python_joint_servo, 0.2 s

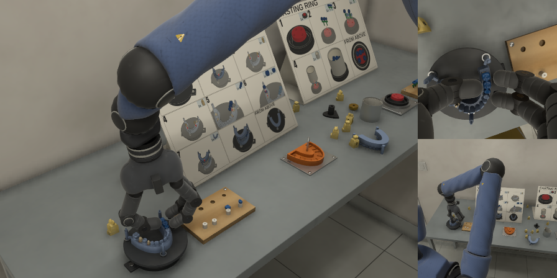R joints 137 -1 -118 112 -55 36 -63, 578 140 52, 1 -13 -99, -13 -98 13, 11, tips 0 -18 159, 15 16 161, -15 16 160. Torso joints 461. Base. Camera -38 364 658, 75 -39 -54, -47 -88 -1
arm.servo_j([2.393, -0.013, -2.057, 1.949, -0.957, 0.633, -1.107])
arm.gripper.move(0.011)
arm.move_thumb(0.000, -0.018, 0.159)
arm.move_index(0.015, 0.016, 0.161)
arm.move_middle(-0.015, 0.016, 0.160)
torso.move(0.461)
base.move(0.000, 0.000, 0.000)

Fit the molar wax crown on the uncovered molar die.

arm.servo_j([2.402, -0.009, -2.053, 1.947, -0.962, 0.644, -1.112])
arm.gripper.move(0.012)
arm.move_thumb(0.000, -0.017, 0.159)
